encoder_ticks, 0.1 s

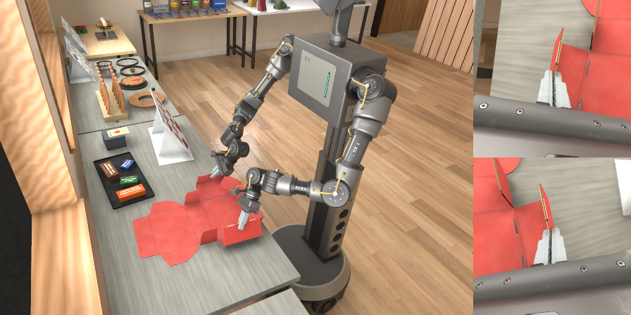R joints 28 15 -54 89 -44 -96 92, 511 -170 106, 44 -38 -81, -9 -92 39, 2. L joints 30 21 -61 90 -19 -86 64, 543 183 107, 49 29 -82, -8 -92 -38, 2. Torso joints 924. Base. Camera 1019 1047 1125, -38 -73 -57, -90 45 3
2368,2222,1429,3058,1550,952,3095,2,2392,2288,1358,3075,1831,1069,2781,2,924,0,0,2048

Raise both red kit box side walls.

2349,2189,1473,3087,1548,900,3060,0,2380,2267,1389,3113,1821,1018,2765,0,924,0,0,2048
